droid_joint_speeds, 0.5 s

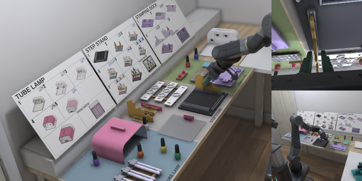R joints 27 23 95 24 29 -38, 527 -252 63, 59 -7 -80, 12 99 0, 20. Torso joints 283. Base. Camera -8 1401 1063, 43 -75 -50, -89 -43 -12

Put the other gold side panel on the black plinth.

[-0.03, -0.22, 0.01, -0.15, 0.18, 0.19, 0.78, 0.000, 0.000, 0.000, 0.000]
